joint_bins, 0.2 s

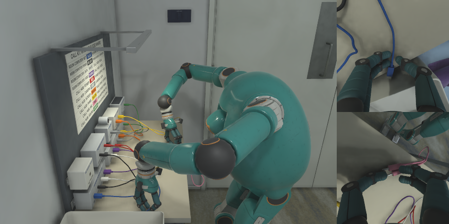R joints 79 73 -83 121 99 -59 -66, 335 -170 10, -21 31 -93, -53 76 38, 22, tips 0 -20 129, 12 19 131, -12 19 131. L joints 82 77 -83 112 86 -70 18, 430 289 17, 0 0 -100, -81 58 0, 9, tips 0 14 145, 12 -12 147, -12 -12 147. Torso joints 459. Base. Camera 339 1010 682, 2 -93 -38, -100 -2 -1

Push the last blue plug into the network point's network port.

127 131 128 134 126 129 130 46 128 128 128 128 128 128 128 128 128 128 128 128 128 128 128 128 0 128 126 128 128 130 128 128 130 128 128 128 128 128
